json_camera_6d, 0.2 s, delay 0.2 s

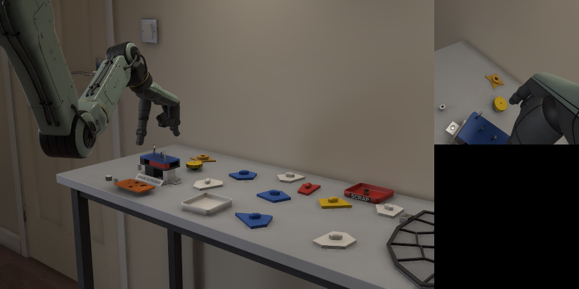R -163 -26 1648, 3 97 25, 69 -19 70, 82, tips 19 -13 147, 20 123 149, 8 52 90, -13 48 80. Camera 499, -1 -97 -24
{"arm": {"position": [-0.163, -0.026, 1.648], "rotation": [-0.726, -0.151, 0.671, 0.687, -0.195, 0.700], "gripper": 0.082, "thumb": [0.019, -0.013, 0.147], "index": [0.020, 0.123, 0.149], "middle": [0.008, 0.052, 0.090], "ring": [-0.013, 0.048, 0.080]}}

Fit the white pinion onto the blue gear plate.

{"arm": {"position": [-0.195, -0.028, 1.646], "rotation": [-0.679, -0.164, 0.716, 0.734, -0.193, 0.651], "gripper": 0.066, "thumb": [0.019, -0.001, 0.149], "index": [0.019, 0.110, 0.150], "middle": [0.008, 0.052, 0.090], "ring": [-0.013, 0.048, 0.080]}}
